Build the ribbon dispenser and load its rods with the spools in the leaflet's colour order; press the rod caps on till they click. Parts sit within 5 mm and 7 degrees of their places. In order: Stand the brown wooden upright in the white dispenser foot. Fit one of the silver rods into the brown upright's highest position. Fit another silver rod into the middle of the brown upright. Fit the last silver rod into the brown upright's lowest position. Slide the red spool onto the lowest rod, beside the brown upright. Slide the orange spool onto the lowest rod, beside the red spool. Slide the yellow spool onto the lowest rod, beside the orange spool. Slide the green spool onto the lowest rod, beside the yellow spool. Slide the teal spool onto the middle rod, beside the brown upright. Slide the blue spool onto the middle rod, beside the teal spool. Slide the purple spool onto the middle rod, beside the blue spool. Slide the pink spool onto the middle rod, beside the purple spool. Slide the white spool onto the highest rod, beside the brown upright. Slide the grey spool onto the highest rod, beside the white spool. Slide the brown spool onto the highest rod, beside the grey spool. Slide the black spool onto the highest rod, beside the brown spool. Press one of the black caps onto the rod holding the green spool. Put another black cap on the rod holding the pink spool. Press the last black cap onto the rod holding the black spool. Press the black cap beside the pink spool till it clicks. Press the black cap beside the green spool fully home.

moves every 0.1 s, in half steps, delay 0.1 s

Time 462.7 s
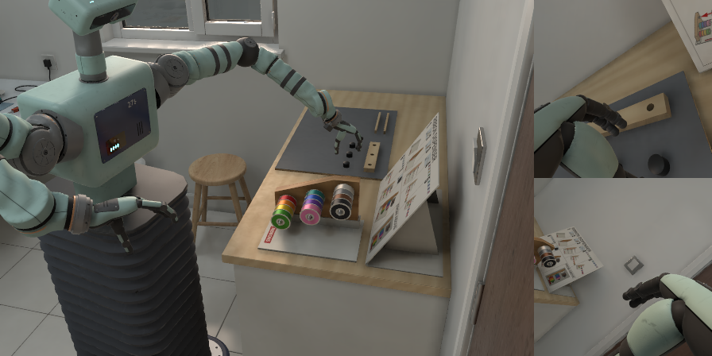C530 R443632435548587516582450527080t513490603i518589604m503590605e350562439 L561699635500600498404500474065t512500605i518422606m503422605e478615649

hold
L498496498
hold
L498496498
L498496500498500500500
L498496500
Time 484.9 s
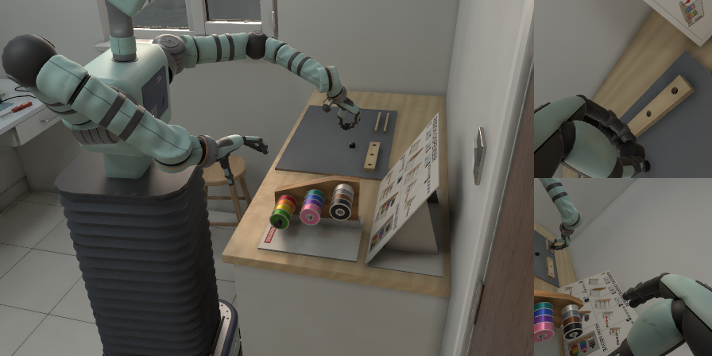C530 R484632494540587530570450551080t513490603i518589604m503590605e394562469 L559677642486593535401487496014t513474604i518449605m503448605e487615673

L483424463532508515500
L481424465532508515500
L481426465532508515500
L485436469528506513500
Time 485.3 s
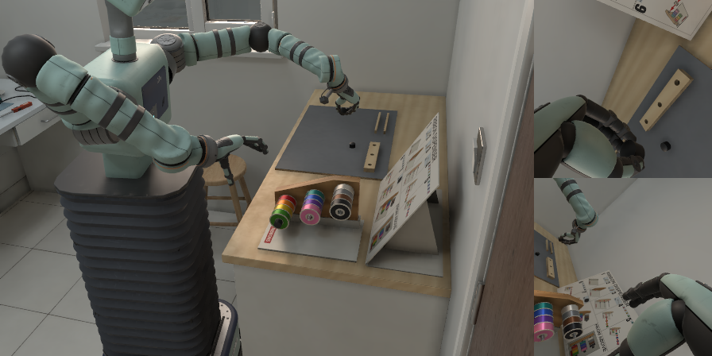C530 R484632494540587530570450551080t513490603i518589604m503590605e394562470 L556661634480580557403478498013t513474604i518449605m503448605e491607662

L487450478522504509500
L490470488t502485495i498512496
L496490498504500502500t502488497i499510497m500504498
hold
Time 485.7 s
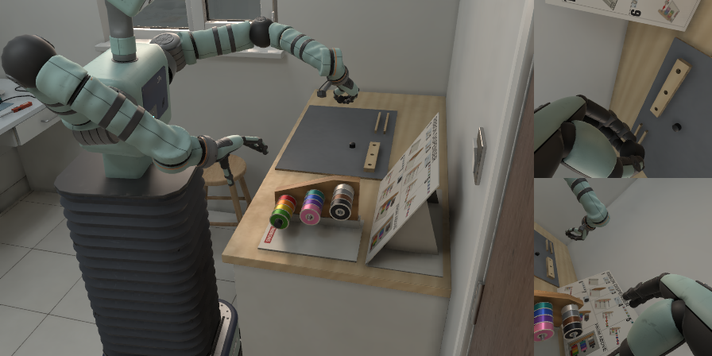C530 R484632494540586530570450551080t513490603i518589604m503590605e394562470 L553650629478569569404472497014t513474604i518449605m503448605e492601655

hold
Lt501486496
hold
hold
